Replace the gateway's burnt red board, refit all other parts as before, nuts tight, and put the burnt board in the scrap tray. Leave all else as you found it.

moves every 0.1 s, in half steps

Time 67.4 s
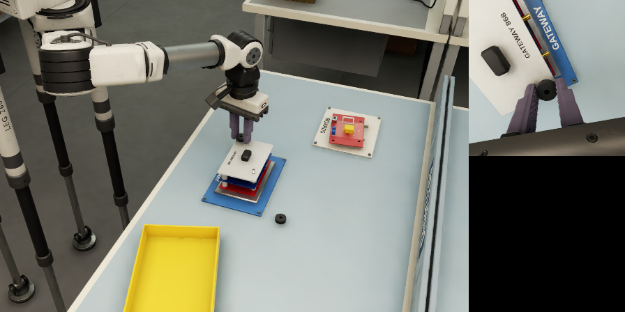C539 R507692498500600500412500548023e432618450

R500500500500394500500
R500500500500390500500
R502500501500390500500
R502500501500390500500e503536490
R502500501500390500500
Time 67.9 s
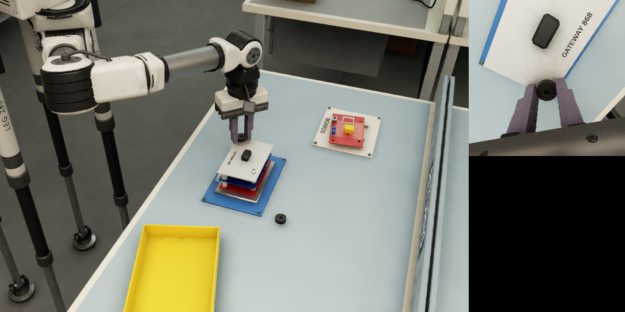C539 R507692498500600500408500461023e432626448

R502500501500390500500
R502500501502390501500
R503500499500390500500
R502500501500390500500
R502500501500390500500
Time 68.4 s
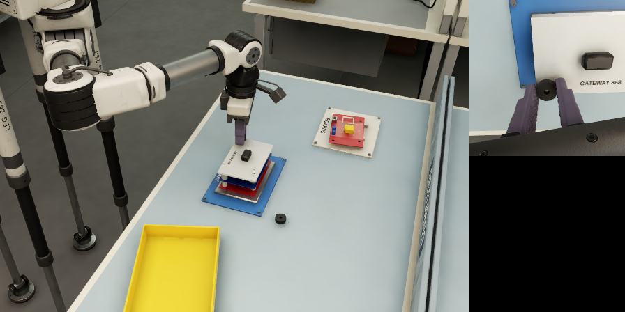C539 R507692498500600500496500400023e432632447

R502500501500390500500
R502500501500390500500e504526497
R502500501500390500500
R502500501500390500500
R502500501500390500500
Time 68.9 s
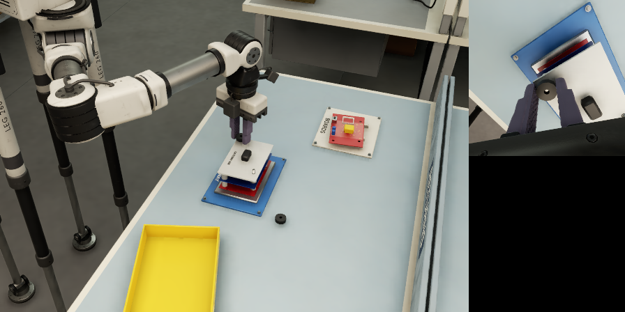C539 R507692498500600500583500445023e433638446

R502500501500390500500
R502500501500388500500
R502500501500388500500
R502500501500390500500
R502500501500390500500e504518500
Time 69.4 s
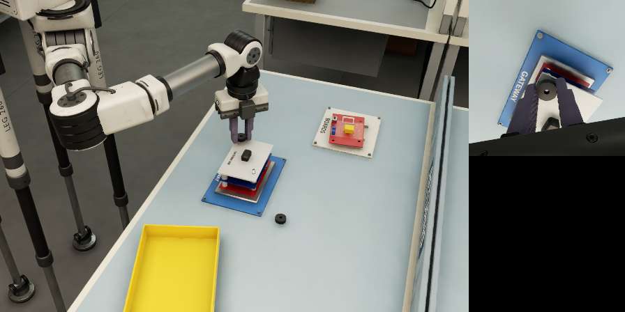C539 R507692498500600500590500544023e433642446

R500500500500390500500
R500500500500390500500
R500500500500390500500
R500500500500390500500
R500500500500390500500
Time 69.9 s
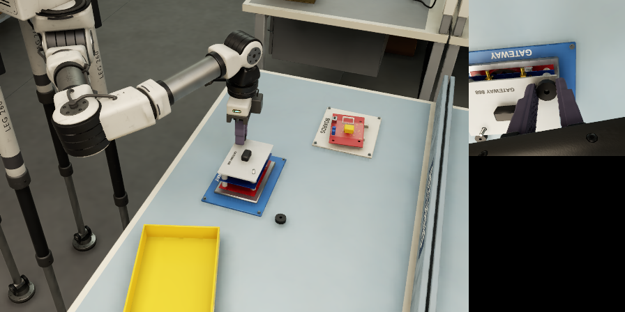C539 R507692498500600500519500598023e434645446

R500500500500398500510
R500500500500436500507
R500500500500476500500
hold
hold
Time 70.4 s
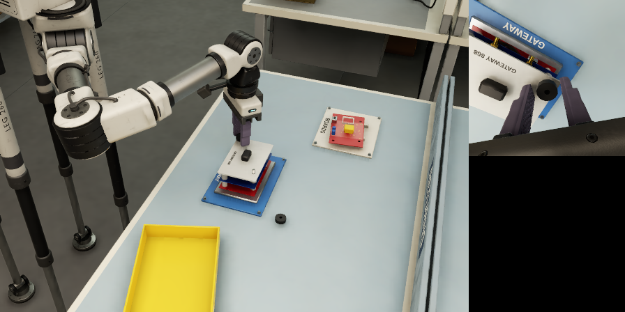C539 R507692498500600500461500592033e434646446

hold
hold
hold
hold
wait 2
R500500500500544500500e502502501
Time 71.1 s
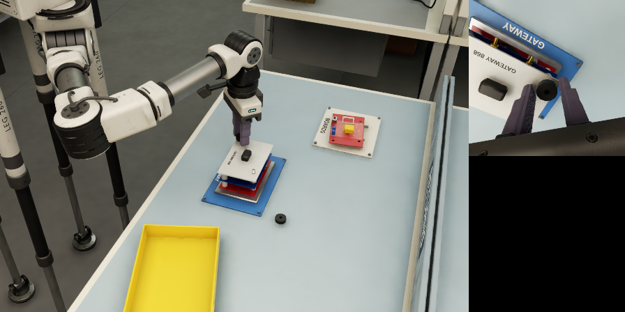C539 R507692498500600500464500593030e434646446

R500500500500590500500
R500500500500608500500
R500500500500610500500
R500500500500610500500
R500500500500608500500
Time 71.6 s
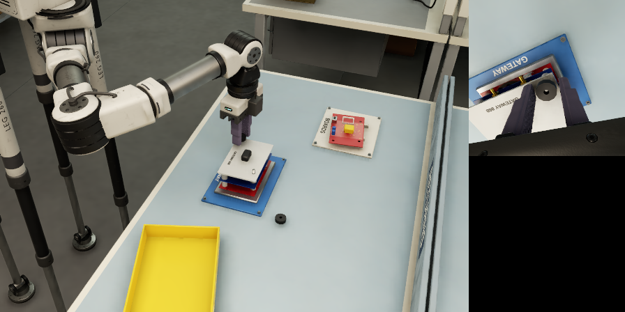C539 R507692498500600500560500580030e434644446

R500500500500608500500e498494499
R500500500500610500500
R500500500500610500500
R500500500500608500500
R500500500500608500500
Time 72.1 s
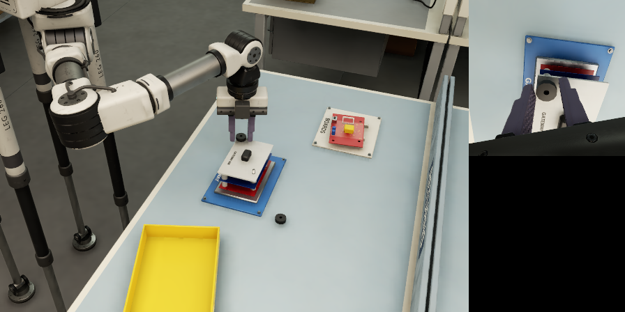C539 R507692498500600500600500492030e433641446

R500500500500610500500
R500500500500610500500
R500500500500610500500
R500500500500608500500
R500500500500608500500
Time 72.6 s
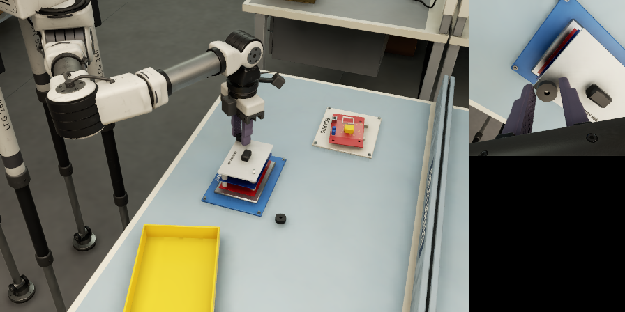C539 R507692498500600500545500411030e433636446

R500500500500610500500
R500498500500610500500
R500498500500608500500
R500500500500608500500e496484503
R500500500500610500500
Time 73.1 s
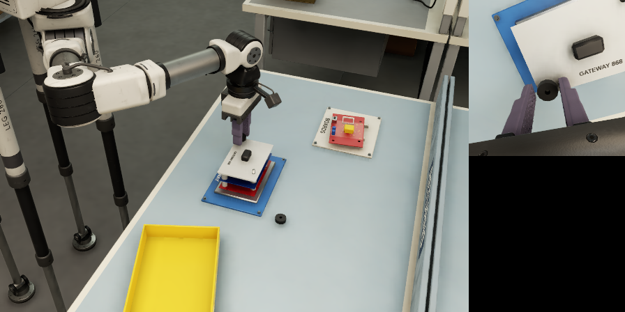C539 R507692498500600500448500415030e432630447

R500500500500610500500
R500500500500608500500
R500500500500608500500
R500500500499610502500
R500500500500610500500
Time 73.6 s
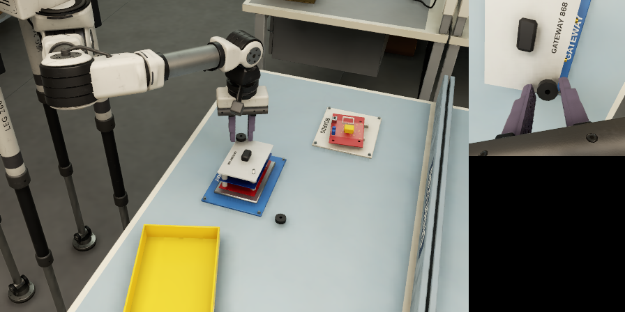C539 R507692498500600500400500490030e432623449

R500500500500608500500e498476508
R500500500500602500470
R500500500500570500500
R500500500500534500500
hold
